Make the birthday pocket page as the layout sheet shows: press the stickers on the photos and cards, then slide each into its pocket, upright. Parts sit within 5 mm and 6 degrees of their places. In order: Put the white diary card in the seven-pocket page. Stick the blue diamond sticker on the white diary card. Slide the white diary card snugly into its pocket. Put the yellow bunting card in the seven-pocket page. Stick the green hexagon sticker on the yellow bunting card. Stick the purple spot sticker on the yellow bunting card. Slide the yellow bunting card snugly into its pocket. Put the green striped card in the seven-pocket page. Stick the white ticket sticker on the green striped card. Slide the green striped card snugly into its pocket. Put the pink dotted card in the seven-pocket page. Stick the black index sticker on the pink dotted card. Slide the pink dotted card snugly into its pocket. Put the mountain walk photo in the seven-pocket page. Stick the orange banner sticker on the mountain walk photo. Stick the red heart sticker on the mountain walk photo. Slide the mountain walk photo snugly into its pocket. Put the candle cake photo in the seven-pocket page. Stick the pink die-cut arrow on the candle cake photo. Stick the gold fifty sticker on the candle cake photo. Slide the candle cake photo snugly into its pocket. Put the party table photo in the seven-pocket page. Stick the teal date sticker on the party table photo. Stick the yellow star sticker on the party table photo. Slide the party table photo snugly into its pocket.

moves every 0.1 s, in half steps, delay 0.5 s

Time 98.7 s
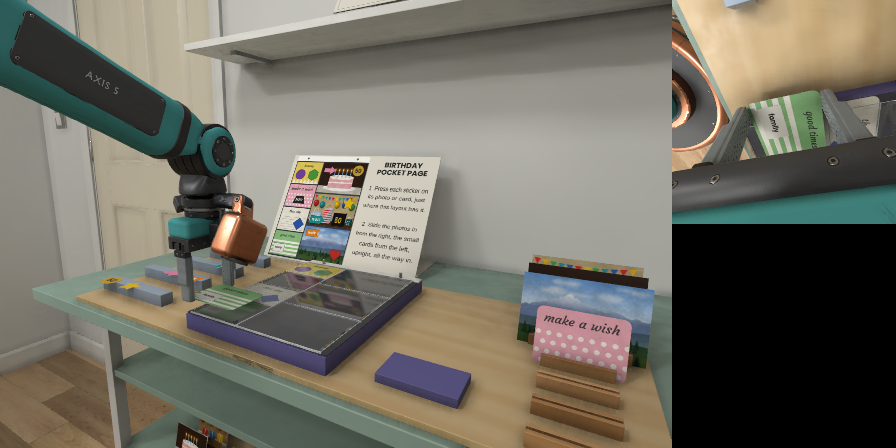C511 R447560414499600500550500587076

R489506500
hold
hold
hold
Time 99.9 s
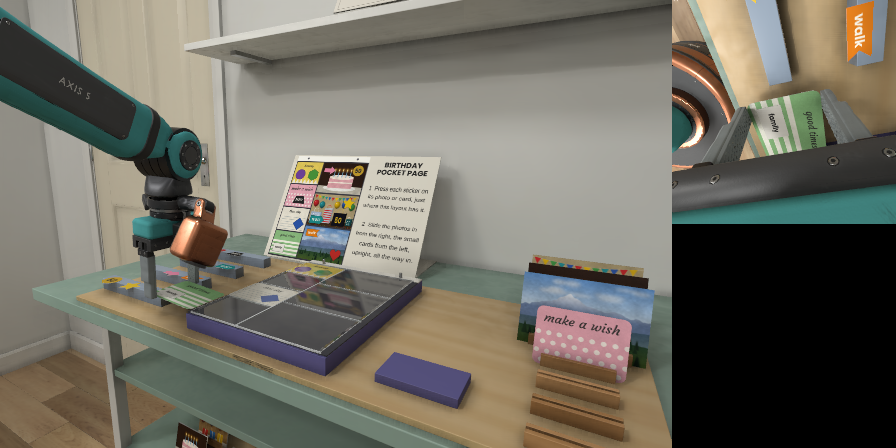C511 R430561420494600504550500586076

R531500480498500495500
R543502473495500493500
R555502465495500493500
R560504463495500493500
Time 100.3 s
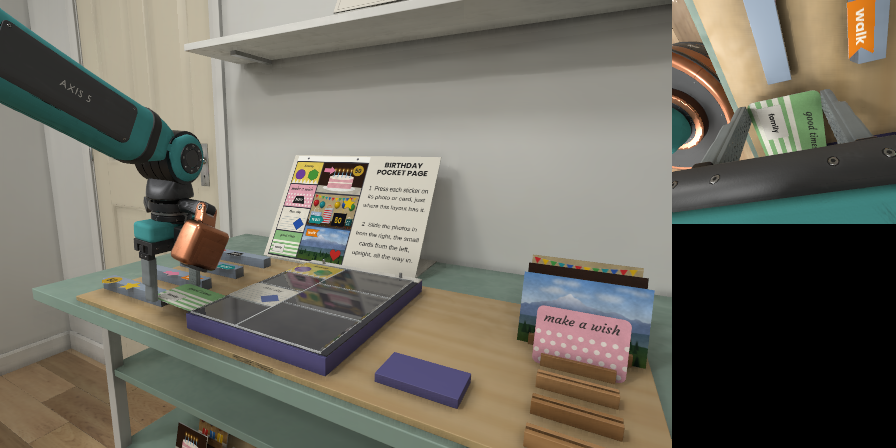C511 R431562419494600504551500586076

R558502464
R549500468498500495500
R533498477
R519498488
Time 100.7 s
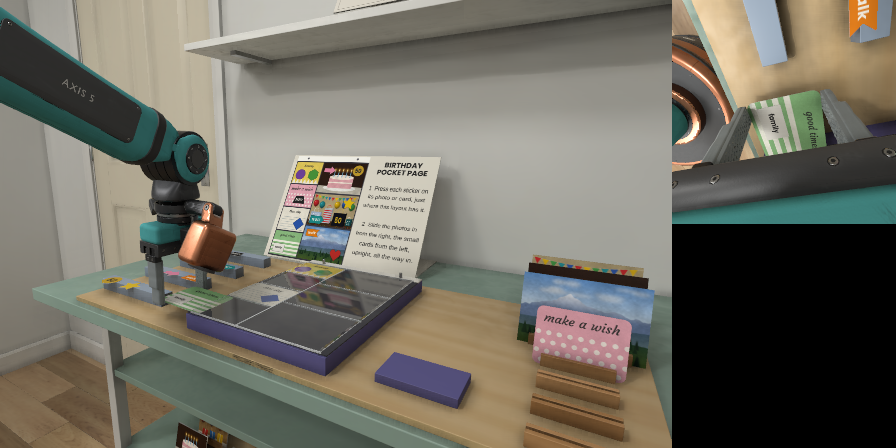C511 R436563416496600502551500586076

hold
hold
hold
hold
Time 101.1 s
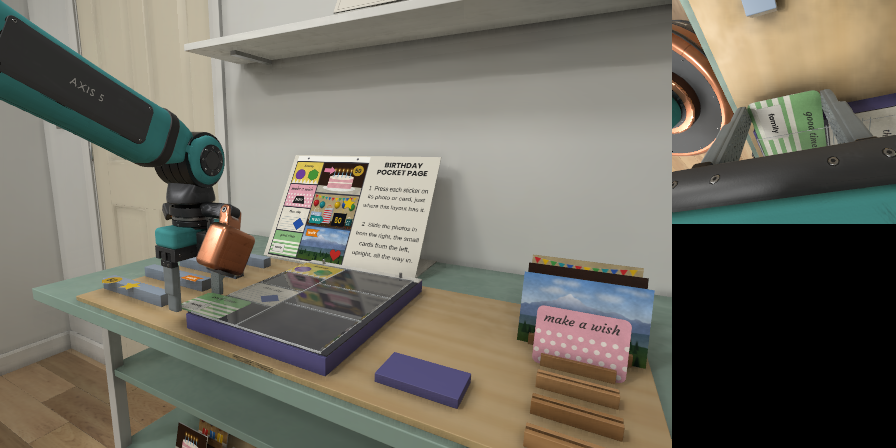C511 R444563411499600501550500586076

R497498499500500500508
R495500502
R482500510
R470498517
R465498520
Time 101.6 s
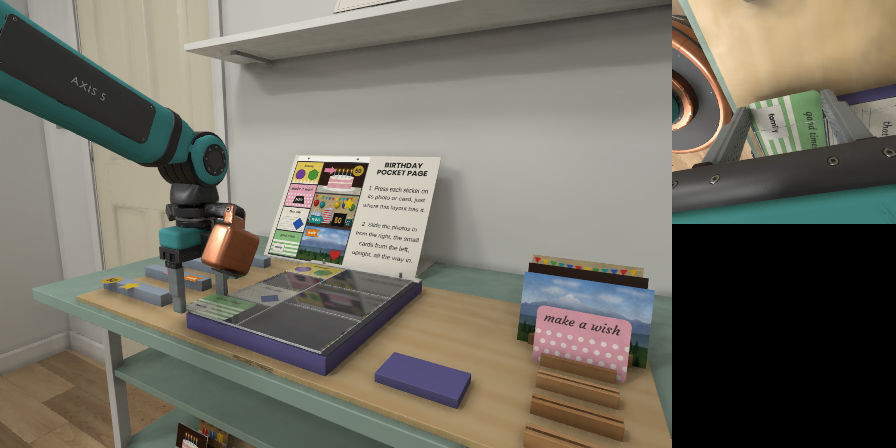C511 R446563410500600500550500586076

R468496516
R478498510
R487498506500500500472
R496498500
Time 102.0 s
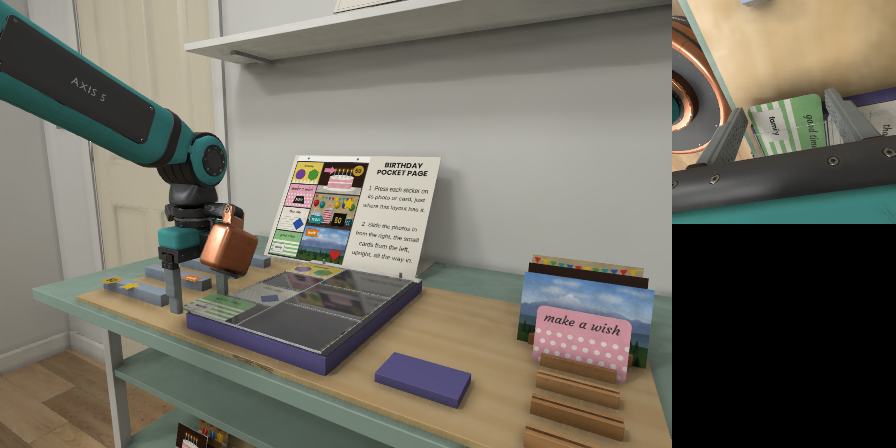C511 R445563411499600500550500586084

R503496497
R511496491
R519496488
R527498482
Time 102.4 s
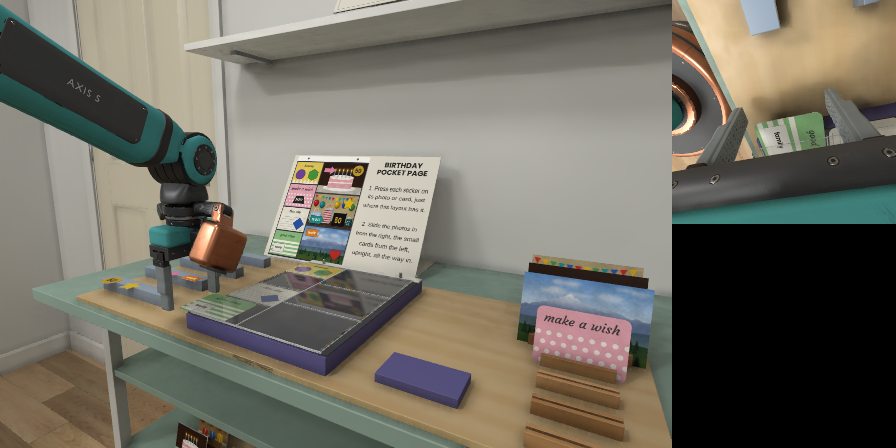C511 R440563414500600500550500586084

R532498479
R531498480
R521498484
R513498490
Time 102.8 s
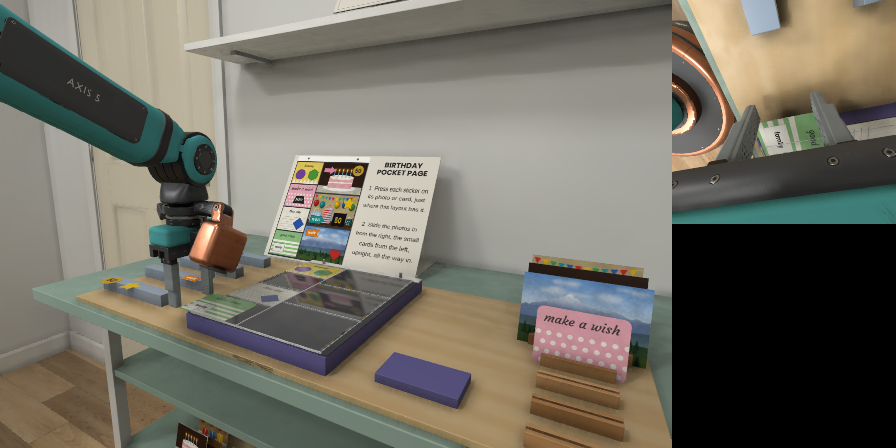C511 R441563413500600500550500586056

hold
hold
hold
R496496502
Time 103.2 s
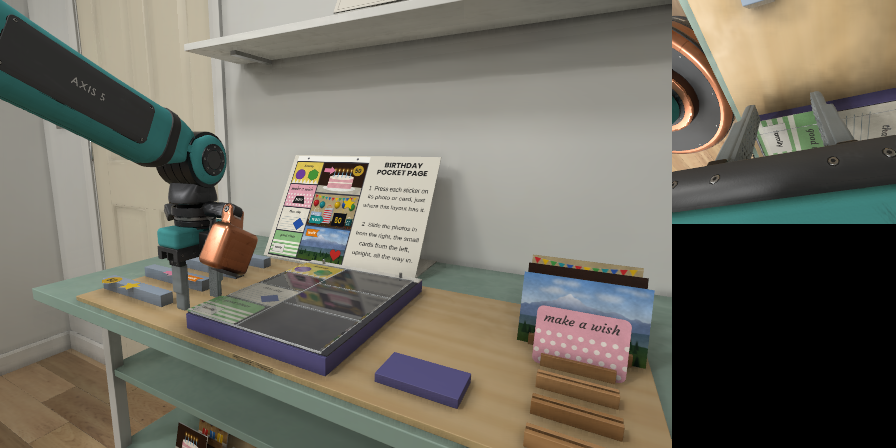C511 R445563411499600500550500586056

R493492503501500497468
R499470503498500496500
R514446496498500495500
R553434488490498487500
R594434476481496478500
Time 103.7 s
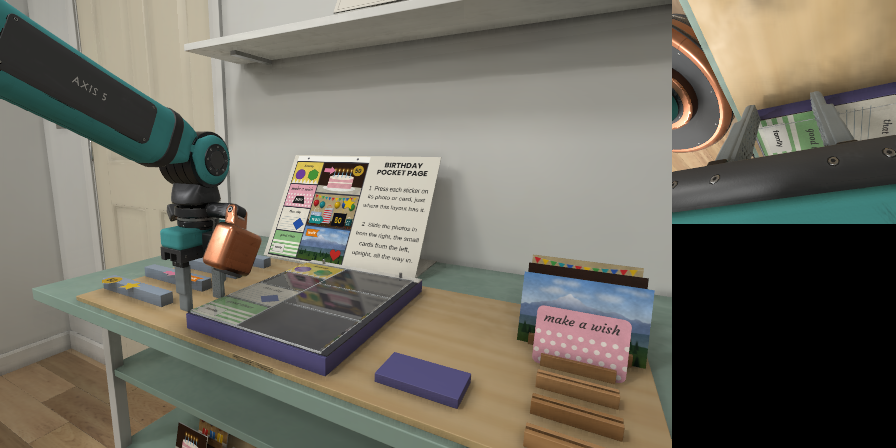C511 R447563410500600500550500586056

R628442473475496472500
R643450468470496467500
R653460466470496465500
R655468465469496463500
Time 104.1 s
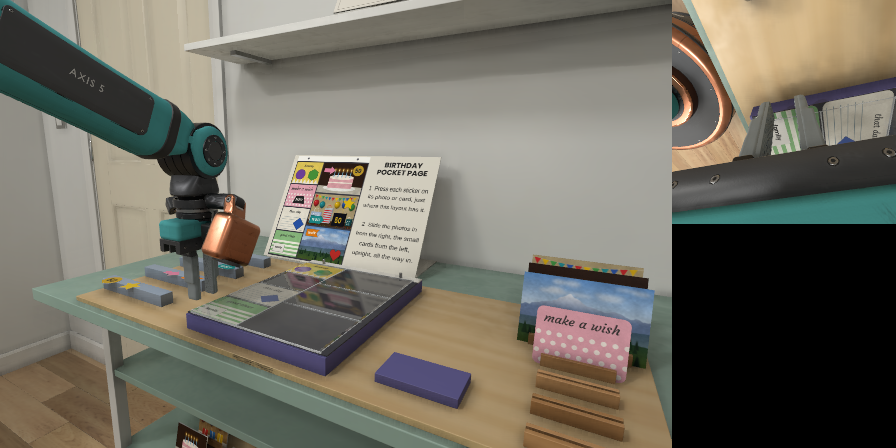C511 R447559410501600499550500586024

R658476466469494463500
R659484465469494463500
R659490465469494463500
R659494465469496463500
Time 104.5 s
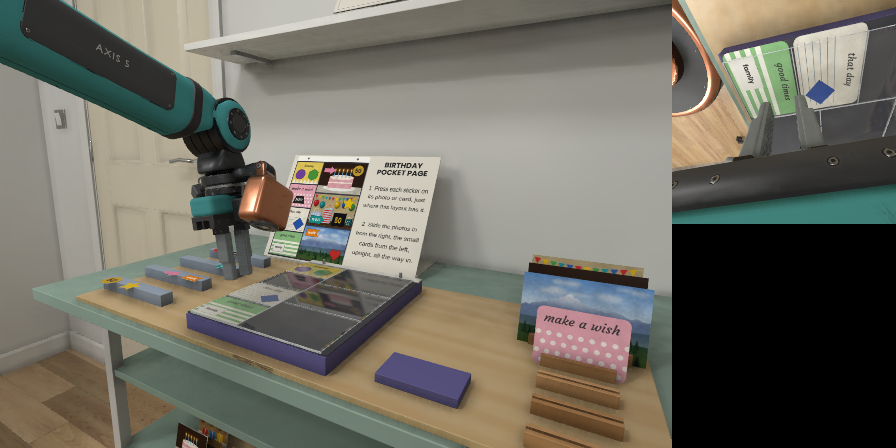C511 R465550407515598488548503587024

R658494466469496463500
R658494468469494463500
R656492467469494463500
R657492469469494463500
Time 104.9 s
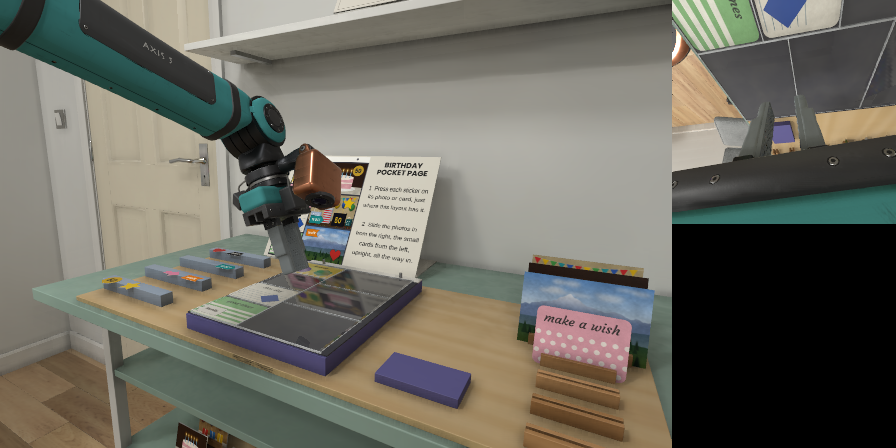C511 R489547402533591473547509588024

R657492469471494463500
R657492469471494463500
R655496465471494464500
R650504463472494466500
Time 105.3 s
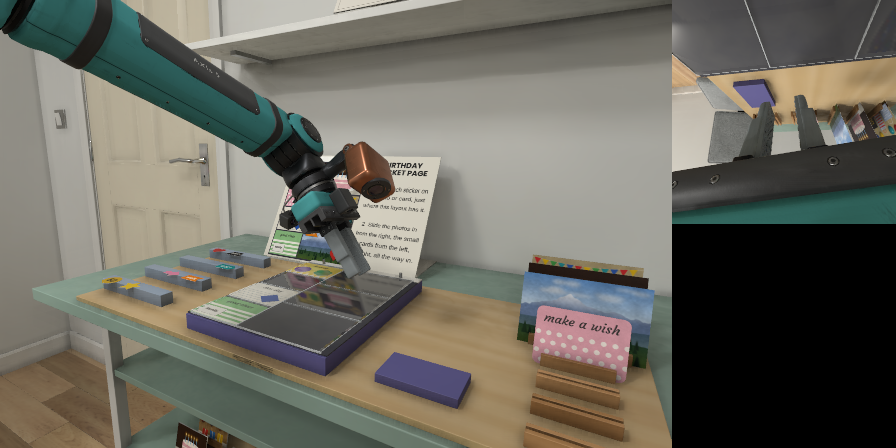C511 R514546397549578461547514587024

R637520460477494473500
R622534454482496479500
R593540457
R565538463494498492500
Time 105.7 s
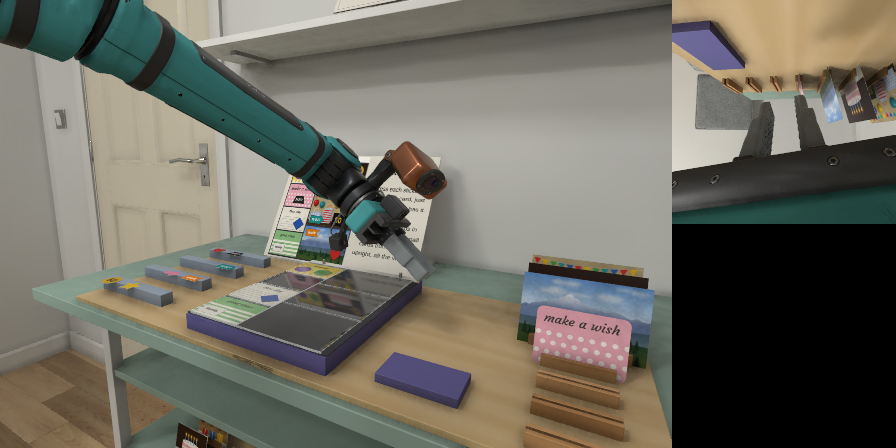C511 R538545393563561452548519586024

R537526475
hold
hold
hold
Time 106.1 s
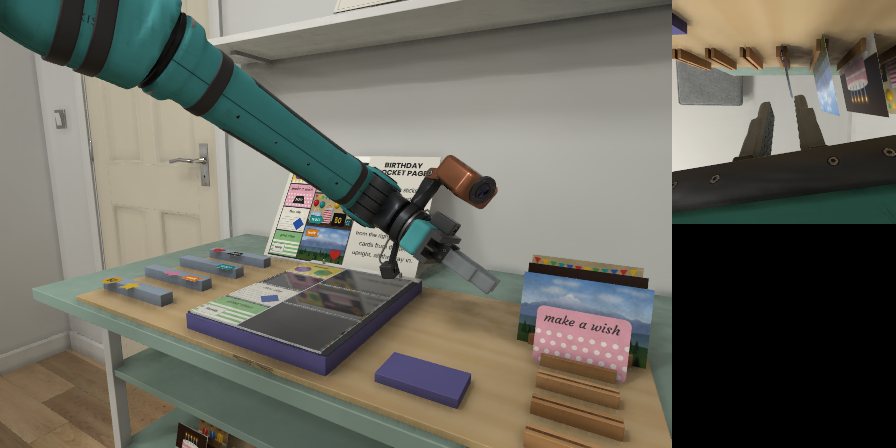C511 R559548387571546447549522585024

hold
hold
hold
hold
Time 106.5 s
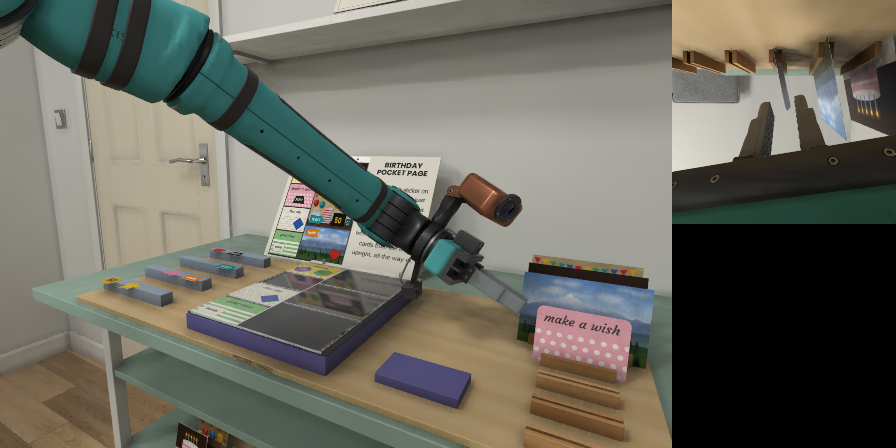C511 R565553383573543447549522585024

R496496500
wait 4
R512504488
R525512478
R534518472
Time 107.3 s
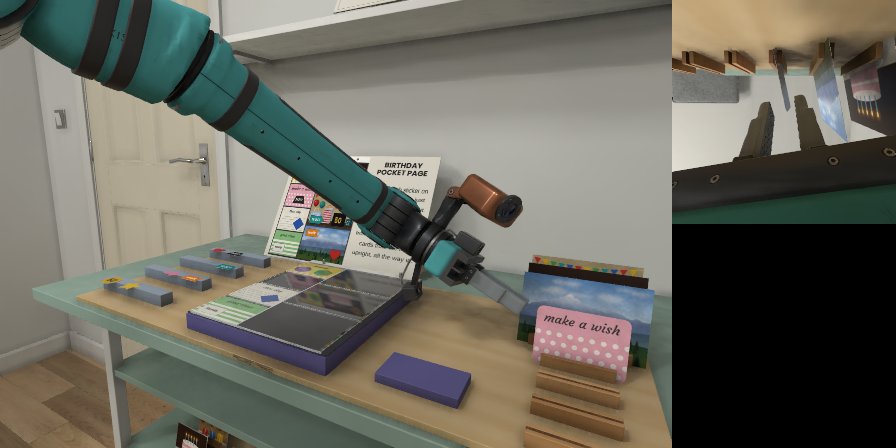C511 R565553383573543447549522585024

R532518473498502501500
R522512481
hold
hold
hold
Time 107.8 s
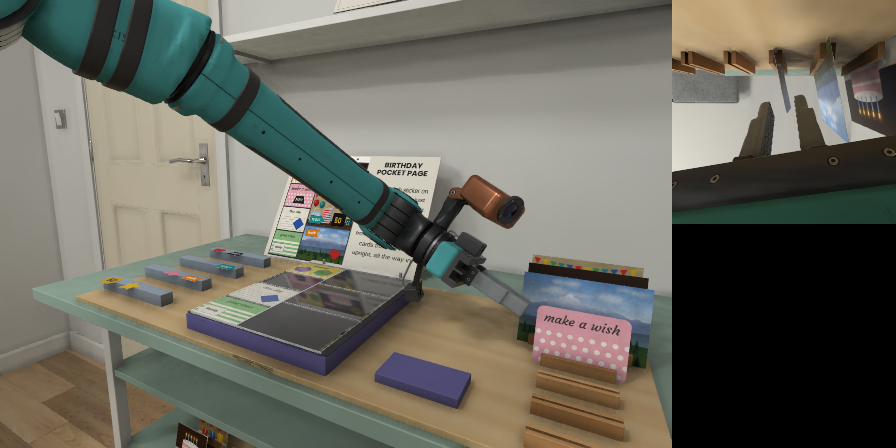C511 R567553382573543447549522584024

R497496499499500498476
hold
hold
hold
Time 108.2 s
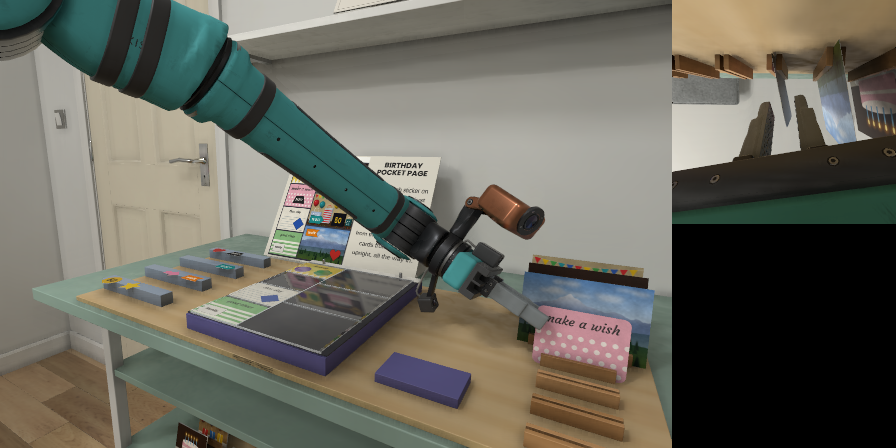C511 R571556379572543446549523584024

R498492501
R500470504
R499442513501498502500
R476422530493496509500
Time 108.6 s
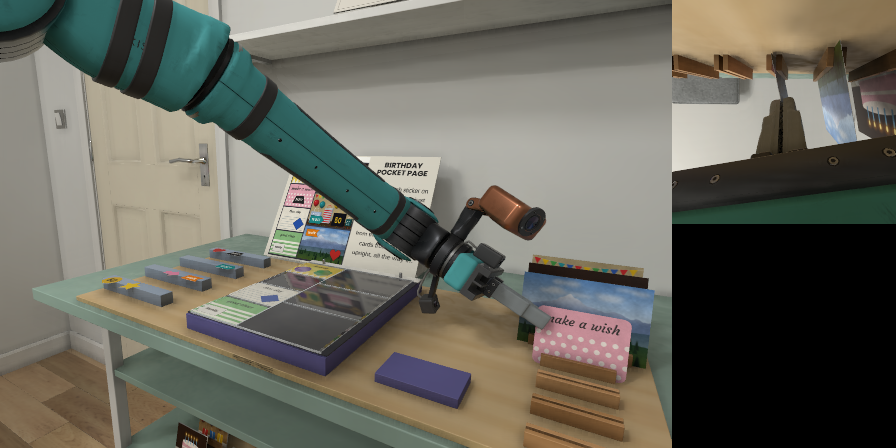C511 R571556379572542446549523584000

R448418547486492519500
R418430562478488529500
R397444569474486535500
R388460573473486538500
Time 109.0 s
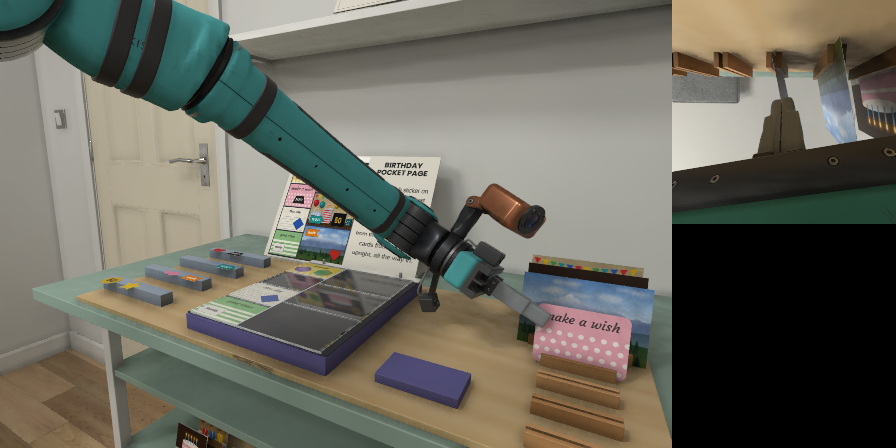C511 R571555379572542445549523584000

R385474576471486539500
R384484579469484540500
R383492582469484540500
R381498582469484540500
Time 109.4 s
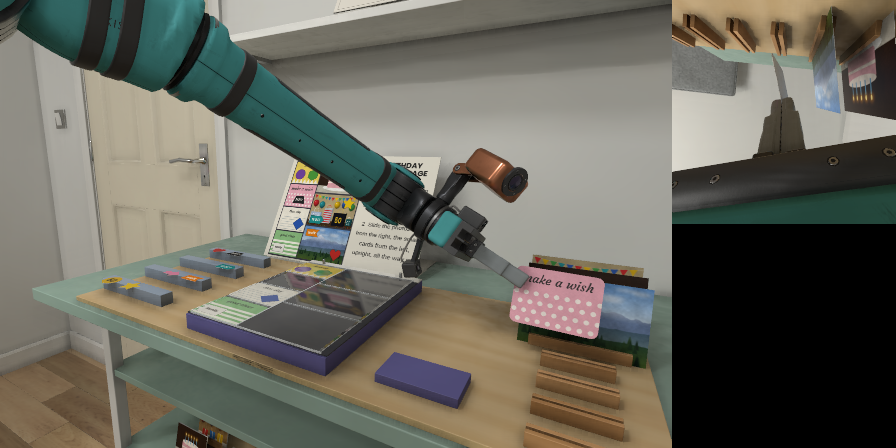C511 R564543386570545445543534584000

R381502582469486540500
R381504582470486541500
R382502584470486541500
R382502584470486541500
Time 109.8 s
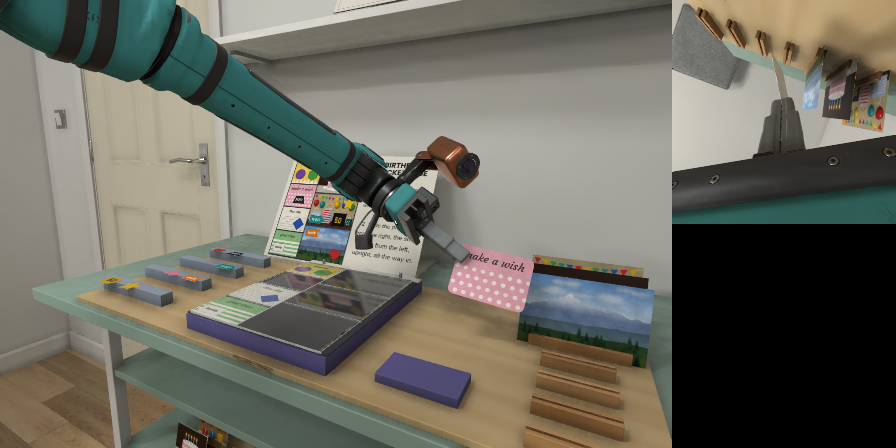C511 R547540398565550443527554579000

R380504585469486540500
R380504585469486540500
R379504583469486540500
R381504582470486541500
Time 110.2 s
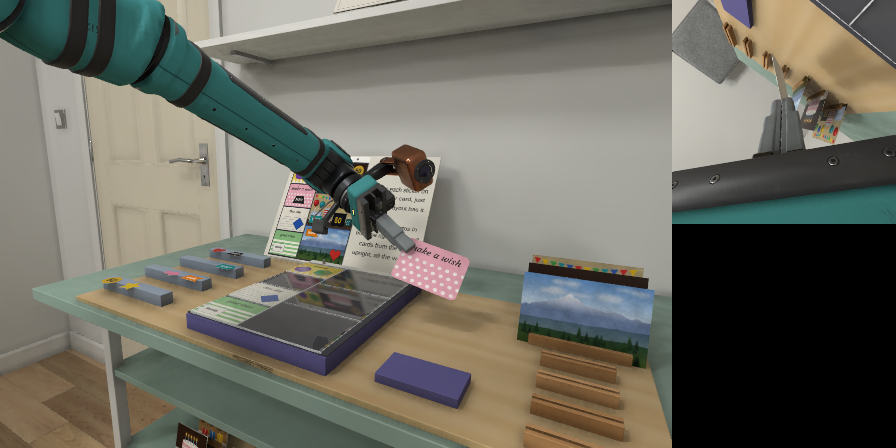C511 R529540411559554440508570570000

R381504582470486541500
R381502582470486541500
R384504583471486539500
R387512580474488535500
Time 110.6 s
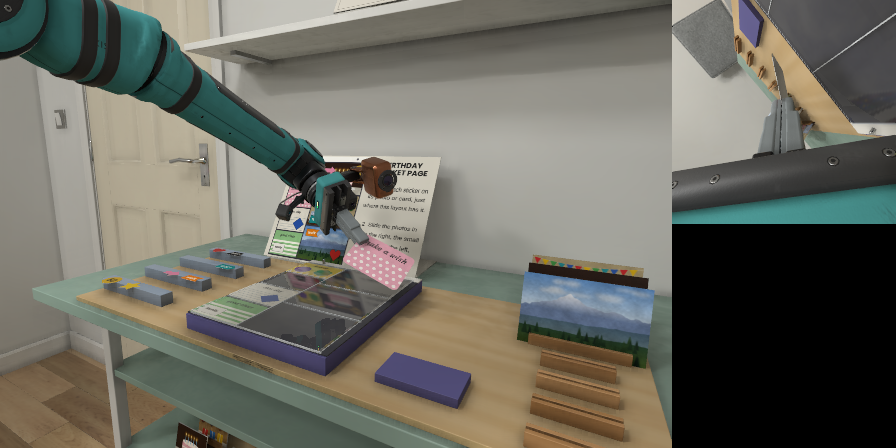C511 R511541424553555435487581558000

R393522575476490530500
R414530557484492522500
R437534541
R463524520
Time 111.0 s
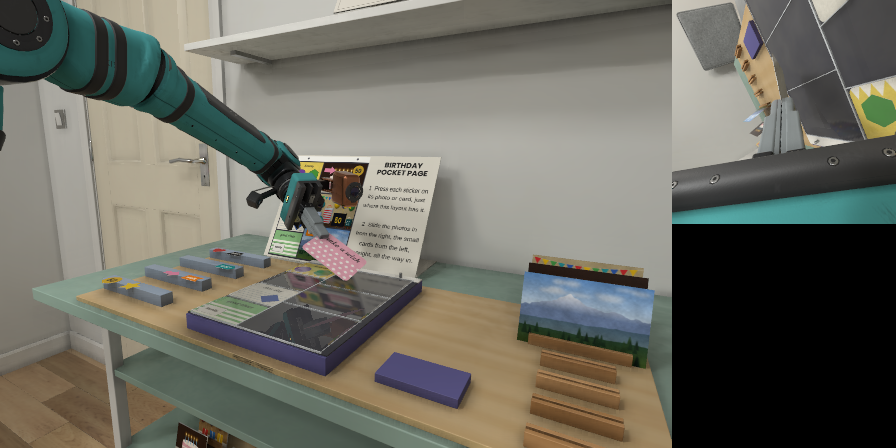C511 R493541436547555430465584542000

hold
R493506503
hold
hold
